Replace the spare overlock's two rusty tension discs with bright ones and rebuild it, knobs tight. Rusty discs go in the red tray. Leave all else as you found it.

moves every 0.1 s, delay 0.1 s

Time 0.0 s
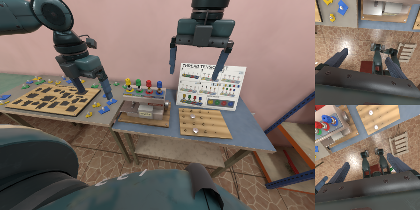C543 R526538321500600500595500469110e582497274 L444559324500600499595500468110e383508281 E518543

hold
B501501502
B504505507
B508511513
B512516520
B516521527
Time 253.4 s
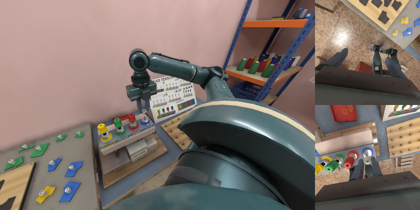C537 R485579340500600500586500552023e556545349 L391561210501600500563500578110e409510137 E449537

R500500500
hold
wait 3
R500502500
R500503500499500499500
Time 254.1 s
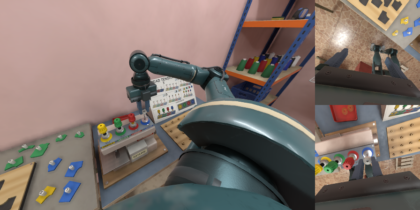C537 R485579340500600500586500552023e556545349 L391561210501600500563500578110e409510137 E449537

R501505500
R500508500
R500512500e504500499
R500515500e505498499
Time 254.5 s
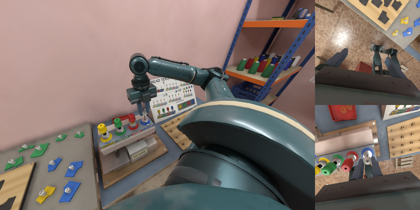C537 R485583340501600499586500552023e556546349 L391562210501600500563500578110e409510137 E449537

R500517500e505502498
R500517500500500501500
R500513499
R500508500
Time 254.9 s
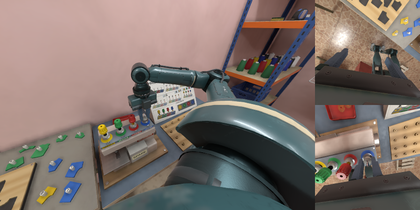C537 R485591340500600499586501552023e558548348 L391563210500600500563500578110e408511137 E449537

R500503500
R500501500
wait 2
R500500500500500500510
hold
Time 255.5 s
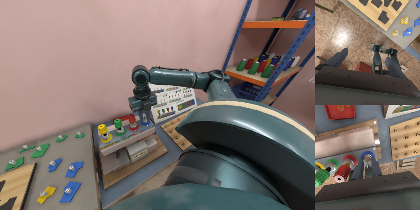C537 R485591340500600499586501552023e558548348 L391563210501600500563500578110e409511137 E449537

hold
hold
R500497500
R500492500
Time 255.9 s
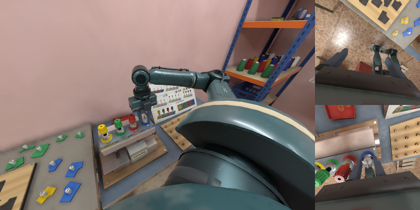C537 R485591340500600499586501552033e558548348 L391563210501600500563500578110e409511137 E449537

R500484500
R500476500
R500470500
R500468500
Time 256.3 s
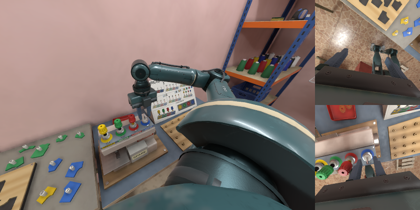C537 R485583340500600499586501552033e557546349 L391563210501600500563500578110e409511137 E449537

R504473502
R511484505
R521499508501500500492
R530512512
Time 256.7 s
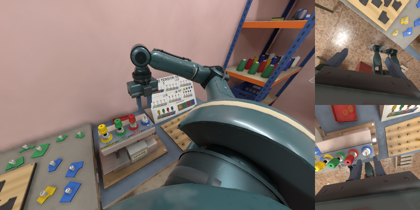C537 R488574341500600499586501552033e560544348 L391563210501600500563500578110e409511137 E449537

R539522516
R547528519
R552530521
R554530522
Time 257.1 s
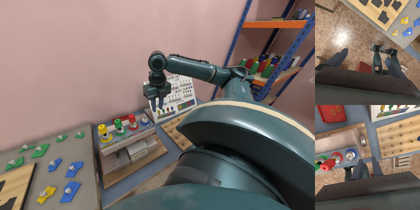C537 R505584348499600500586501552025e581540335 L391563210501600500563500578110e409511137 E449537

R554531522e538486462
R554531522
R553530521
R554531521
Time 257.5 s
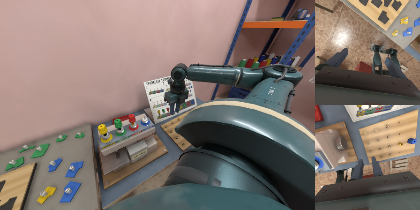C537 R528597357499600500586501552025e594534320 L391563210501600500563500578110e409511137 E449537

R554531521
R553530522500500500500e509497485
R551532521
R548535519
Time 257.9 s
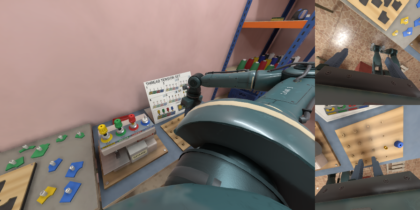C537 R550611367498600499586502551025e598532314 L391563210501600500563500578110e409511137 E449537

R539538515
R524538509
R512533505
R504523502
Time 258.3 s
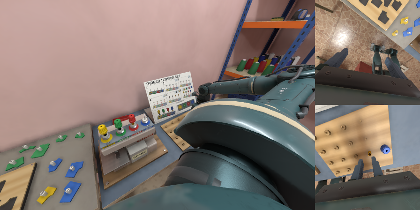C537 R564626372498600499586502551025e596534317 L391563210501600500563500578110e408511137 E449537

R500512500
R499505500
R500501500
R500500500
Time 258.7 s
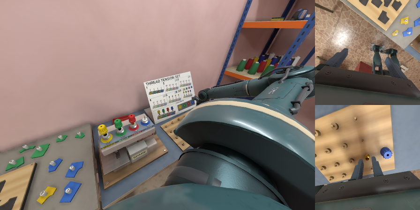C537 R565631372499600500586501551025e595534319 L391563210501600500563500578110e409511137 E449537

hold
hold
R500506500
R500511501
R500514501
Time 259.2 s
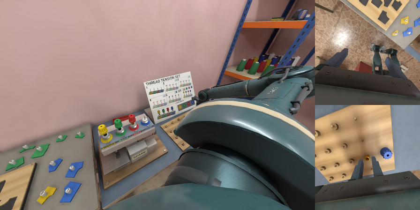C537 R565633372499600499586501551025e595535320 L391563210501600500563500578110e409511137 E449537

R500513501
R500508499
hold
R500500500
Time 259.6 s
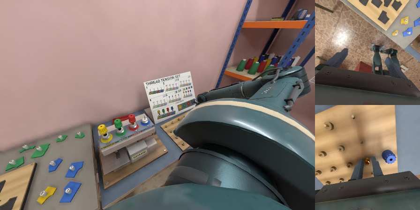C537 R565637372499600499586501551025e594536321 L391563210501600500563500578110e409511137 E449537

hold
R500500500500500500484
hold
hold
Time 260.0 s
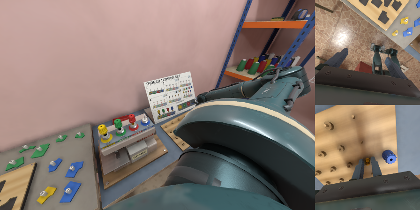C537 R565637372499600500586501551013e594536321 L391563210501600500563500578110e409511137 E449537

hold
R500499500
R500494500e503502496
R500488500
R500478500
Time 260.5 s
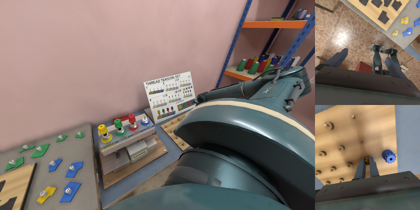C537 R565635372499600500586501551013e595536320 L391562210501600500563500578110e409511137 E449537

R499470500
R495463498
R488460495
R475464490
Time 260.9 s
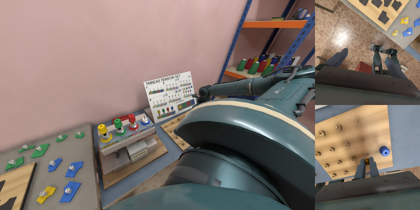C537 R563622372499600500586501551013e598532314 L391562210500600500563500578110e409511137 E449537

R461469485
R452470481e498502504
R448470479e496507509
R447470479
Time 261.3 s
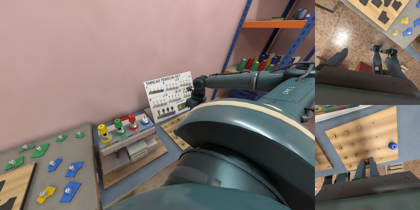C537 R547608365499600500586501552013e597532315 L391562210500600500563500578110e409511137 E449537

R447470479
R446470479
R446470479
R446470478
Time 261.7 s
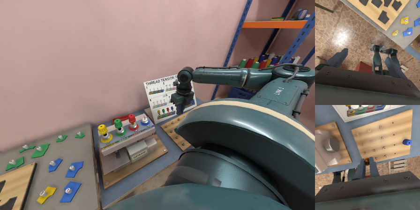C537 R524595356499600500586501552013e590536326 L391563210501600500563500578110e409511137 E449537

R447470478
R447470478
R448471479
R452473481
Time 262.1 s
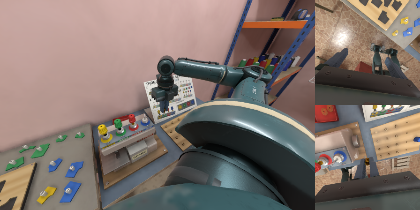C537 R502582347499600500585501552013e572543342 L391563210500600500563500578110e408511137 E449537

R460479484
R469491487
R479503491
R489510495
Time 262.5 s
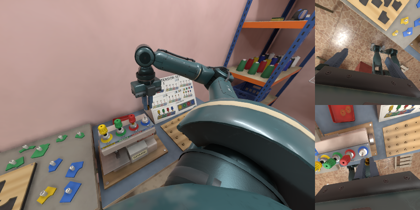C537 R487575341500600500586500552013e556546349 L391563210501600500563500578110e409511137 E449537

R496512499
R499509500500500500500
hold
hold
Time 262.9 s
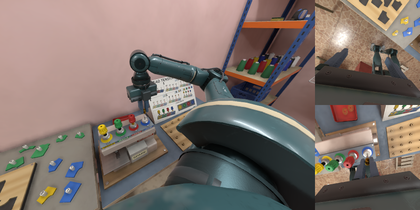C537 R485579340500600500586501552013e555547349 L391563210501600500563500578110e408511137 E449537

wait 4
R500501500
R500502500
R500505500
R500508500
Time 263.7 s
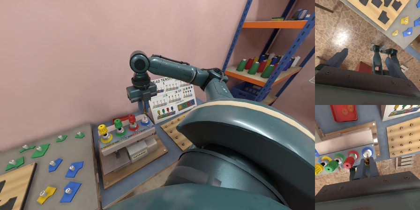C537 R485580340500600500586501552013e556547349 L391563210501600500563500578110e409511137 E449537

R500514500
R500519500
R500518500
R501514500
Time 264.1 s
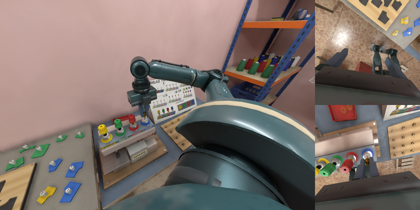C537 R485586340500600500586500552013e557549349 L391563210501600500563500578110e409511137 E449537

R500507500
hold
hold
R500500500
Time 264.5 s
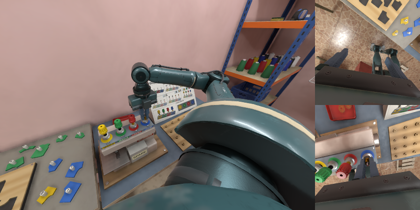C537 R485589340500600500586500552013e558549348 L391563210501600500563500578110e409511137 E449537

R500500500500500500512
hold
hold
hold
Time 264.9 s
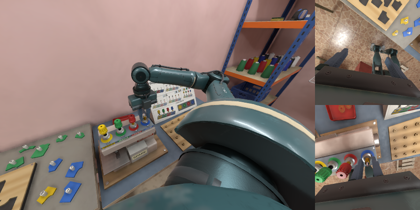C537 R485589340500600500586500552025e558549348 L391563210501600500563500578110e409511137 E449537

R500499500
R500495500
R500489500
R500480500e497492502
R500474500
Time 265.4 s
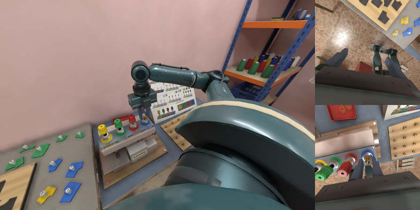C537 R485587340499600500586501552025e557548348 L391563210501600500563500578110e409511137 E449537

R501471501
R504473502500499500516
R512485505500498500500
R520499509500497500500
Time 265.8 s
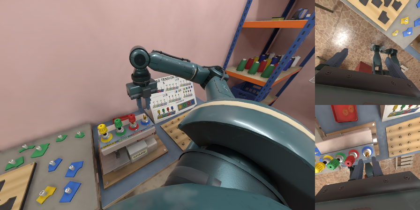C537 R486574341499600500585501553033e557544349 L391562210501600500563500578110e409511137 E449537

R530511513500495500500
R539518517500494500500
R547523520500493500500
R551525522500492500500
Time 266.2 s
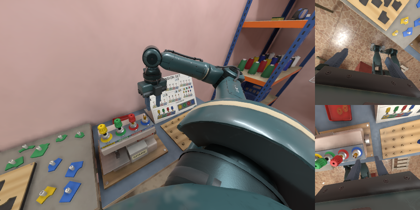C537 R500579347499600500581501559041e575542340 L391562210501600500563500578110e409511137 E449537

R552526523500491499500
R552526523500491499500
R552526523500491500500
R552526523501492500500
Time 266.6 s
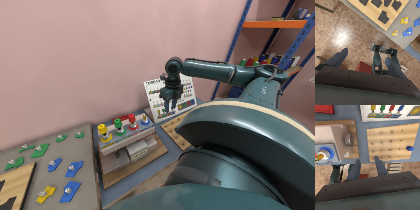C537 R521590356500600499573501568041e591535325 L391562210501600500563500578110e409511137 E449537

R553526523501492500500e519491473
R552526523500491500500
R552526523500491500500
R552526523500491499500
